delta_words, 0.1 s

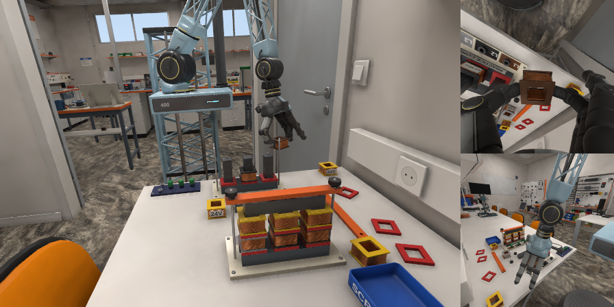R 178 291 908, 12 98 -17, 81 0 58, 50, tips 0 -39 165, 30 94 176, 0 35 165, -30 106 171. Camera 430, -2 34 94, 100 6 0

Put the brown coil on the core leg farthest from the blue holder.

R left 14 up 9 near 9 tipaway 1 ccw 10 close 15t500511497i500500500m500485495r500501499
